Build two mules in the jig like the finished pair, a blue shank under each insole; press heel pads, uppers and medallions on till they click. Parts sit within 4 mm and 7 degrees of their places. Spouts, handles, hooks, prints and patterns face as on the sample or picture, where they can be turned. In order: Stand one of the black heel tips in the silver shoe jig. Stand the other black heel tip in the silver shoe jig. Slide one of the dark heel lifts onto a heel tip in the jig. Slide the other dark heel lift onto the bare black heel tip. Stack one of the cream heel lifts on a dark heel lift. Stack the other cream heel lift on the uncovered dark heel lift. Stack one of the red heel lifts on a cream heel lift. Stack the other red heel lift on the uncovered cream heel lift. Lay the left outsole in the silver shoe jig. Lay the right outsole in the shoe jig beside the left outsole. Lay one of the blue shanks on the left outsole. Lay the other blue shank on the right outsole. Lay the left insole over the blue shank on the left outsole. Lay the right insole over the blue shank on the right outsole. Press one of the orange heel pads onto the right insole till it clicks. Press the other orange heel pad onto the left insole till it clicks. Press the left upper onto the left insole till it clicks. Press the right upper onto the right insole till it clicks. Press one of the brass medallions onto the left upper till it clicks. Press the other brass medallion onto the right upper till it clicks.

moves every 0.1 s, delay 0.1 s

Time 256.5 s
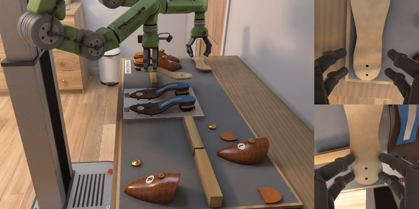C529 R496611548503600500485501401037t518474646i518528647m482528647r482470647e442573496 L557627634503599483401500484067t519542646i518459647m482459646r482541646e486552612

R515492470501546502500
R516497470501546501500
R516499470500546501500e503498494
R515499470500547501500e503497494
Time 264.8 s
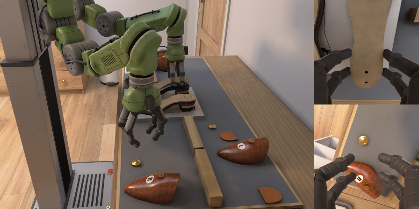C529 R493609414500600500586500551038t519473647i518527646m482527647r482473647e444574467 L520618526506600501490499600047t519532646i518469646m482466646r482534647e451571563

Re498484502
hold
hold
hold
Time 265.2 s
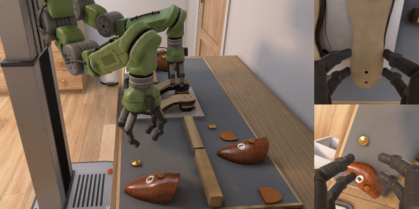C529 R492609414500600500586500551038t519473647i518527646m482527647r482473647e444574467 L520619525505600501491500600047t519532646i518469646m482466646r482534647e451571563

R500499502 L499499502
R500499503 L499500503
hold
hold
L499499501
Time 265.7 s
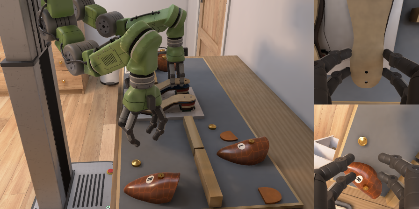C529 R493609414500600500586500551038t519473647i518527646m482527647r482473647e444574467 L520619526505600501491500600047t519532646i518469646m482466646r482534647e451572564

hold
L499500501
L499502502
L498504502500501499500
L498505501
L498505501500500500500
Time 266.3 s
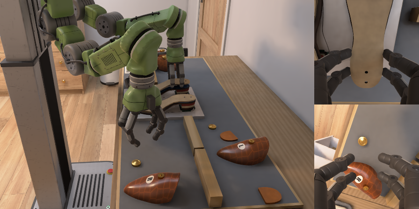C529 R493609414500600500586500551038t519473647i518527646m482527647r482473647e444574467 L520620526506600501491500600047t519532646i518469646m482466646r482534647e451572564

L499504501
L499503501
hold
L499500501
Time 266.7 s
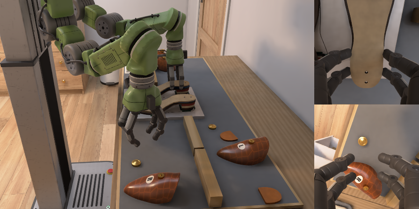C529 R493609414500600500586500551038t519473647i518527646m482527647r482473647e444574467 L520622526506600501491499600047t519532646i518469646m482466646r482534647e451573564

hold
hold
R502499503500499500500 Lt500493498i500510498m500513497r500487497
R508499506500498500500 Lt500499500i500502500m500502500r500498500
R521499514500494500500e508493501 Lt500501500i500499500m500499500r500501500e501501500
